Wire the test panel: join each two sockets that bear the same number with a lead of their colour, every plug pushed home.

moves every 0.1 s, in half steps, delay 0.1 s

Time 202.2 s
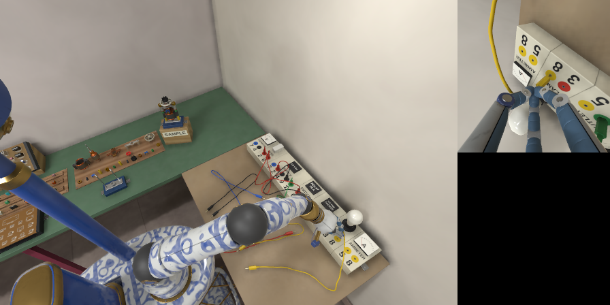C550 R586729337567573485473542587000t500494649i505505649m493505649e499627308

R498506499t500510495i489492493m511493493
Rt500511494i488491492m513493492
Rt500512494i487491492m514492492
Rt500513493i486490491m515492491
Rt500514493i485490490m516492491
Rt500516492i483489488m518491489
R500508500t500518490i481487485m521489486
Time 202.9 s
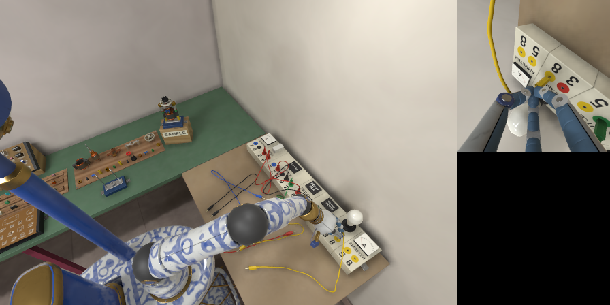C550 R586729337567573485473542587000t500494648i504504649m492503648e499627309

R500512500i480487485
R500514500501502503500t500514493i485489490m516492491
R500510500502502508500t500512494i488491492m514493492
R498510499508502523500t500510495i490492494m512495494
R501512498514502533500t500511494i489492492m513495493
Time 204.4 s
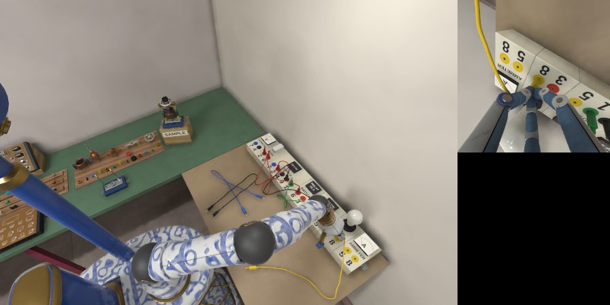C550 R586733338546589494466523591000t500494648i502505648m490500648e503634300

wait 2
R503518499
R503506499m522491487
R503504499t500511493i490490491m515495491
R501502498t500497498i503498497m502503497
R498496499t500488499i513503499m493508499
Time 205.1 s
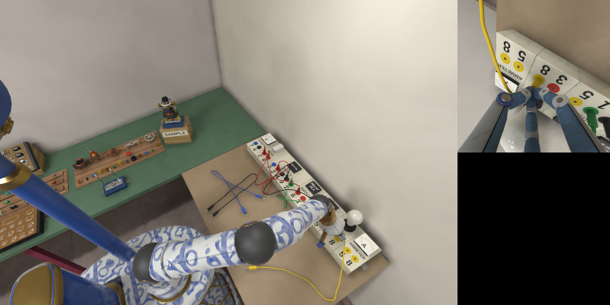C550 R586732338544589494466523591000t500494647i502505647m491500647e503634300

R497490501t500487500i513504500m492509500
R496490503t500489500m493509500
Rt500496500m497504500
Rt500499500
Rt500501501
Rt500501500
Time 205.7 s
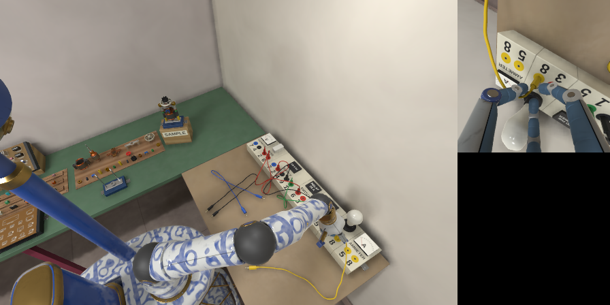C550 R585731338544590494466522591022t500481646i516509647m483510646e502633299

R498494499
R488472498e489482487
R472448496501500503500
R451438489500498516500
R435442480501496530500
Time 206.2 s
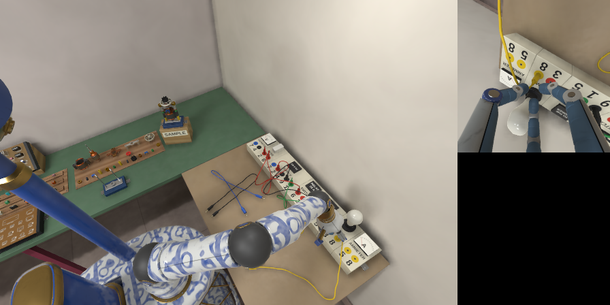C550 R581723337542591494465522591021t500482646i516509647m483510646e500628297

R425458474502496542500
R422476472502494549500
R422490471503494552500
R425500470503494552500
R427508471502494554500e520538477
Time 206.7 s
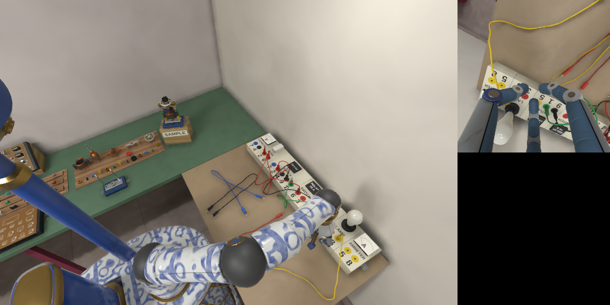C550 R560715330504600497456504590021t500482646i516509647m483510646e496624287

R429512472502494554500e524546481
R430518473502494554500e526548487
R431524476503494552500
R429534475503494552500
R432544474501494551500
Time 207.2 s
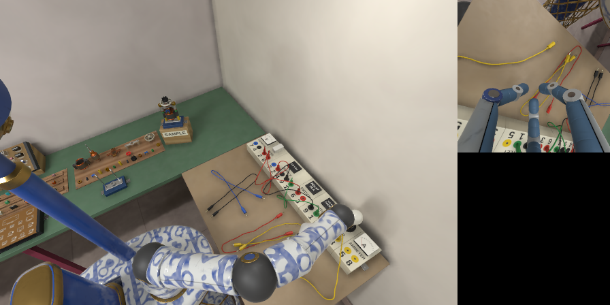C550 R539720322457590498455480587021t500482646i516509647m483510646e501634282

R435554478501494548500
R436562483501494544500
R445564488500496532500
R457562490499498518500
R472548493501498507500
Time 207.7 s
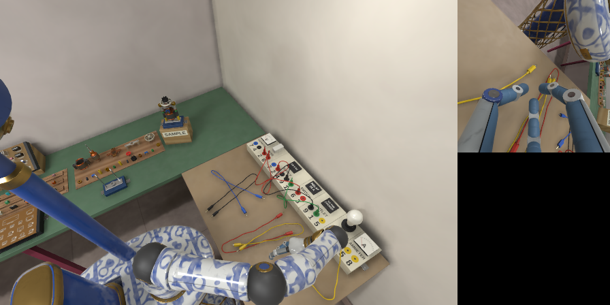C550 R521735317427568496462463585021t500482646i516509647m483510646e507652281

R483534497
R491520500
R496508500
hold
R500500500
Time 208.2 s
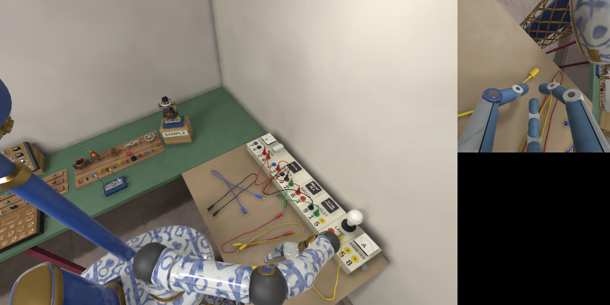C550 R517742317426567496462462584021t500482646i516509647m483510646e508656280

Re500506496
hold
hold
R483512497
R469524494500502500500
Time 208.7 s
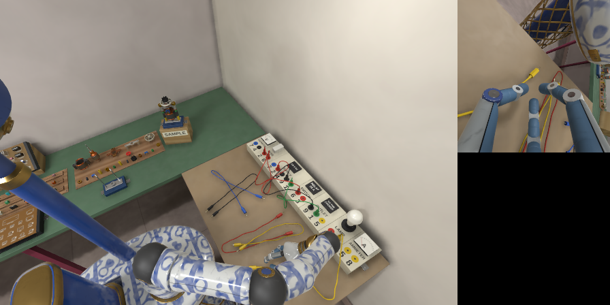C550 R517742317426567496462463584021t500482646i516509647m483510646e508657279

R464532494
R468538496
R476536498
R486530497
R492522498
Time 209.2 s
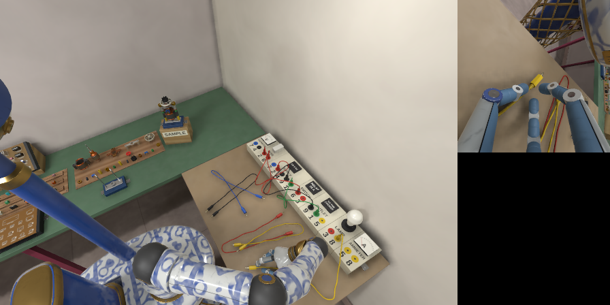C550 R509751315426567497462462585021t500482646i516509647m483510646e507659276

R496514500t500502500i497498499m502499500
R500508500t500505500i495497499m503498500
R500506500i495497500m503498501
R499506502t500503501m503498501
R499506502t500503501i496498500m503497500
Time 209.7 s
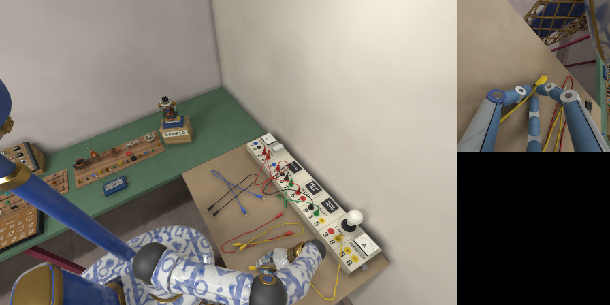C550 R508754315426567497462462585011t500488646i511507647m487509646e507661276

Rt500503501i496497500m504497500
R500504500t500503501i496497500m503496500
Rt500503501i495497500m503496500
Rt500504501i495497500m504496500
Rt500505500i494497499m505495499
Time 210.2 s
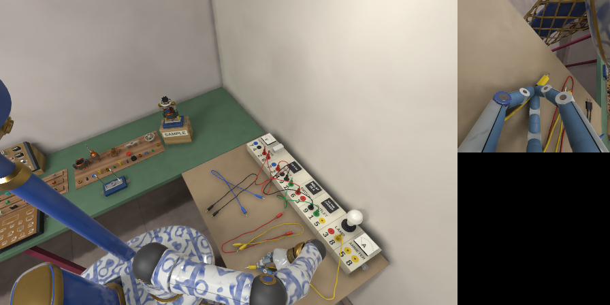C550 R508754315426567497462462585001t500493647i507504648m492507647e508661276

Rt500502500i493495499m505495499
R497502501t500503499i495496498m503496498
R496496500t500507497i491494494m508493495
R494488499t500510495i487492491m512491492
R493472501i489493493m511492494
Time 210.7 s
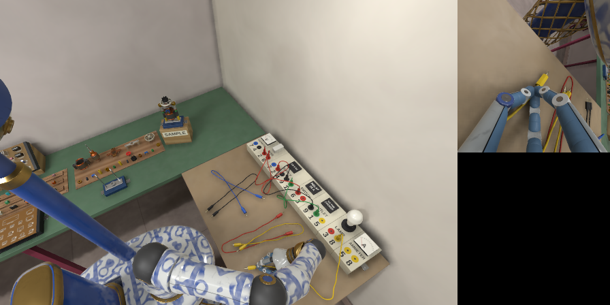C550 R508754315426567497462462585000t500494648i505504648m493507648e507661276

R491462500t500507497i493494496m508493496
R491458500t500506497m507494496
R491460500e491474488
R493472501
R496486500
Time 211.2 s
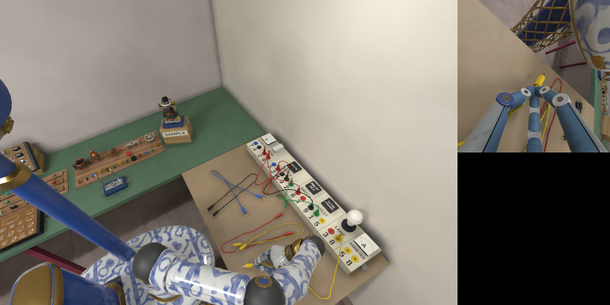C550 R505744315426567497462463585000t500494648i505504649m493506649e505653274

hold
R500498500
hold
hold
R503476499500498496500
R510450499503496490500
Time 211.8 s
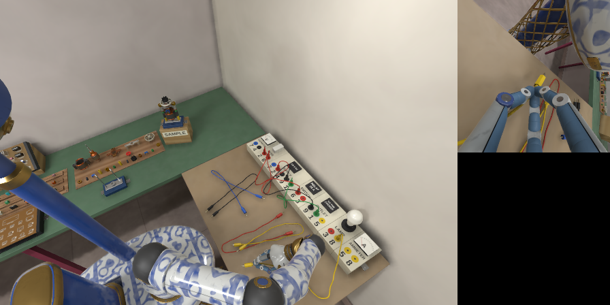C550 R505743315426567497462462585000t500494648i505504649m493506649e505651273

R522432498508494482500
R535426499511490472500
R548430497515488465500
R558436494517486461500e460444478
R566446493518484460500e461454476
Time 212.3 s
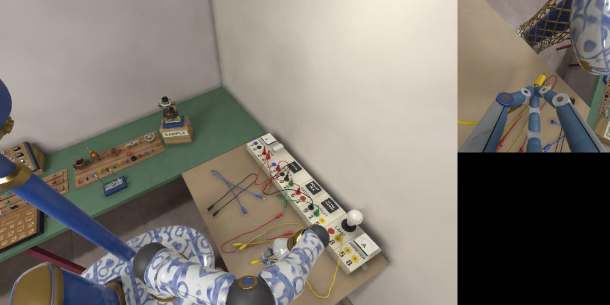C550 R515724315445584498446466577000t500494648i505504649m493506649e495631268

R568456492516484459500e464460478
R570462493516486459500e465468476
R570468493517486457500t500508497i492494495m508494495
R570474493518484455500t500508496i491493494m509493494
R569476490517484457500t500509496i490493494m510493494
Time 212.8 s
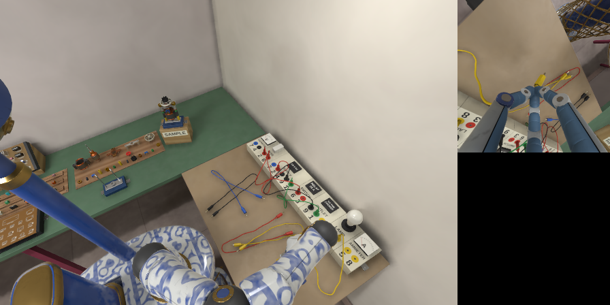C550 R534714313478597507426479564000t500494648i505504649m493506649e487624263

R572480490519484458500t500510495i489492493m511492493
R574484491520484456500i489492493
R576488492518486455500t500510495m512491493
R577490493517486457500
R581494495517486457500e497540460
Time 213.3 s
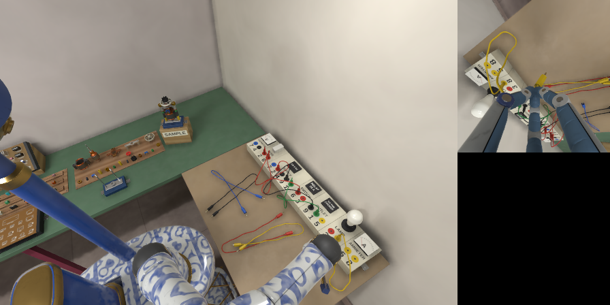C550 R557709311519595524413505549000t500494648i504504648m493506649e480625253

R587500496519486458500e506554460
R592504499518486460500e516562470
R595510502516488463500e527572481
R596522512512492475500
R592532519506496485500
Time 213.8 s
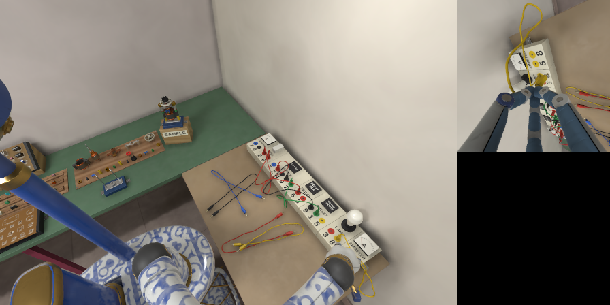C550 R580708311545579541413528540000t500494648i504504648m493506649e484639246

R572548522
R546558516
R524552511501502498500
R509542505
R502526501t500509495i490492493m510492493
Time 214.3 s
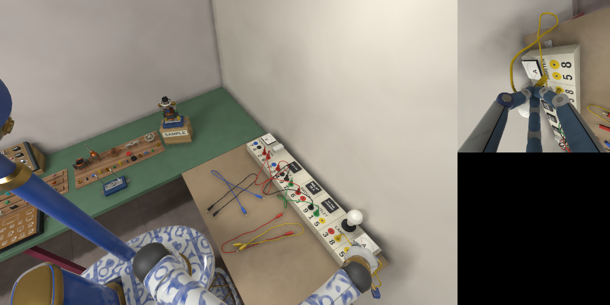C550 R597719316549575544414533539000t500494648i504504648m493506649e495654253

R500510500t500507496i493494495m508494495
R499504502t500507497m507494496
hold
R500500500i493494496
Rm508494495
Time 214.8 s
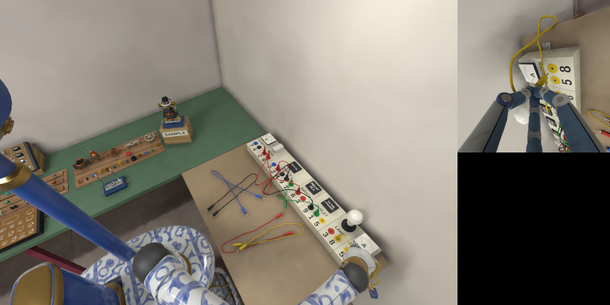C550 R598723316549575544414533539000t500494648i505504648m493506649e496656254

hold
R496502495497500501500
R492506489495500502500
R494510490495500502500
R499510497495500502500
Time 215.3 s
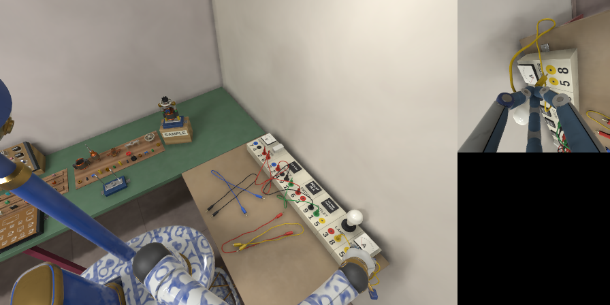C550 R597724315549576543414534539000t500494648i505505649m493506649e496655254

R503508504
R504504505
hold
hold
R500500500
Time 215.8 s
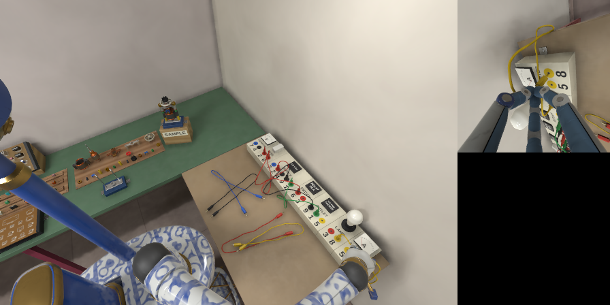C550 R597725315548577541414534538000t500494648i505505649m493506649e497655255

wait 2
R498500499
R498502499
R500504500
R501504503
R502504505
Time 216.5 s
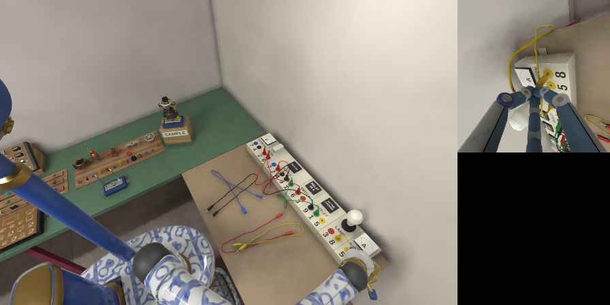C550 R597726315548577541414534538000t500494648i505505649m493506649e497655255

R502504505
R502504505
R501504503
R500508500498500499500
R499510497
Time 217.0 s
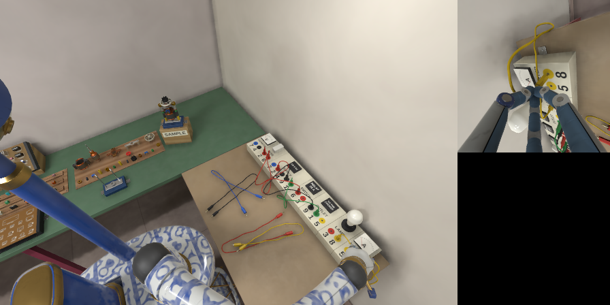C550 R598728316549577541414534538000t500494648i505505649m493506649e497656256

R498508499
R498506499499500502500t500508496i491493495m509494495
Rt500509495i490493494m510494494
Rt500510495i490492493m511493494
Ri489492493m512493493
Rt500511494i488492492
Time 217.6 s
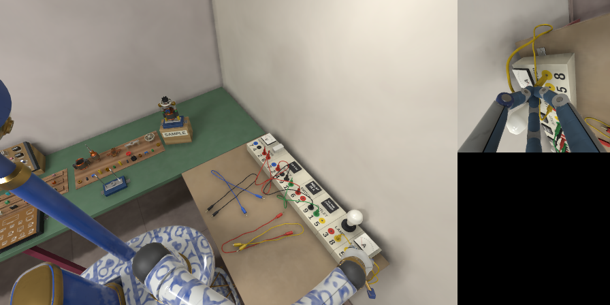C550 R597728316549578540414535537000t500494648i504504648m492505648e497656256

Rt500513493i487491491m514491491
R501508498t500517491i481488487m519488487
R501512498i481487486m520488487
R500512500498500503500t500517490m520488486
R499510502496500507500
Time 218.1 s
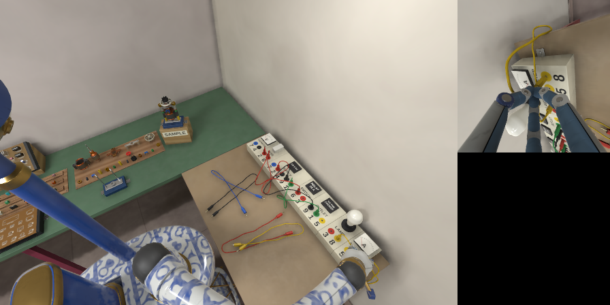C550 R597730315548578540414534537000t500494648i503504648m493505648e498656256

R499512502490500513500
R502512501486502522500
R501512503485502524500m520489487
R500514504486500522500t500513494i486490491m514493492
R499520502490500515500t500509496i491493494m510495495
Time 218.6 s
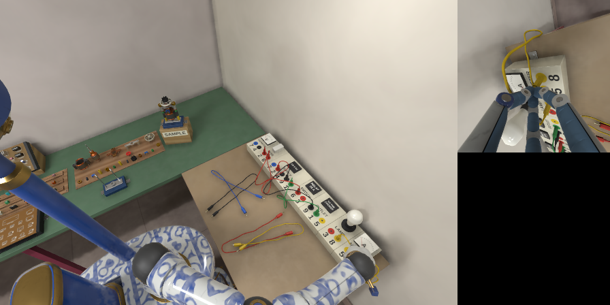C550 R597731316537587532410525535000t500494648i503504648m493503647e502656263

R499526502
R502528501t500510495i491492493m511496494
R502528501t500511494i489491492m513495493e505524503
R503530502t500512494i488490492m514495493e506522506
R502530501t500513494i487490491m515495493e506518506
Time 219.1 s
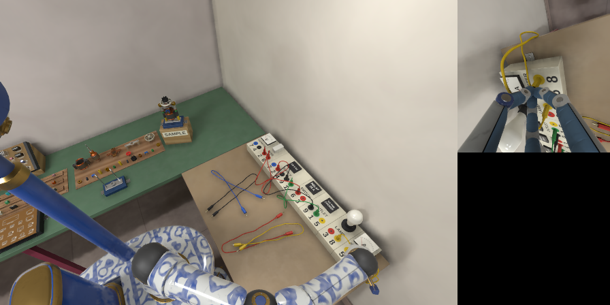C550 R597732316534589529409523535000t500494648i503505648m491501647e504658267

Rt500514493i486489490m517494492e504516505
Rt500515492i485488489m518494491
Rt500516492i484488488m519493490
Rt500516491i483487487m520493489
R501528503t500517490i482487486m521492488
R503516504
R502504501t500517491
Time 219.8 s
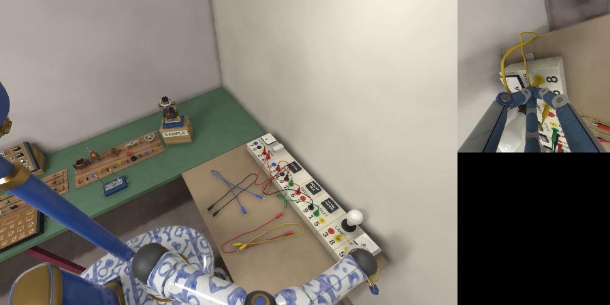C550 R597732316534589529409523535000t500494648i502505648m491501647e504658267

R501502503t500510494i490491491m514496492
R499500502t500497498i504498497m502503498
R498494499t500488499i513504499m493508500
R497486498t500487499i513504500m492509500
Rt500488500m492508500
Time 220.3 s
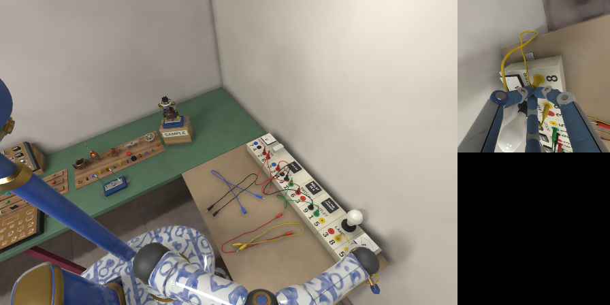C550 R597731316532590529409522535008t500487646i508506646m489505646e504657268

Rt500495501m496503501
R501500498t500500501
Rt500502500m501499500
hold
hold
hold
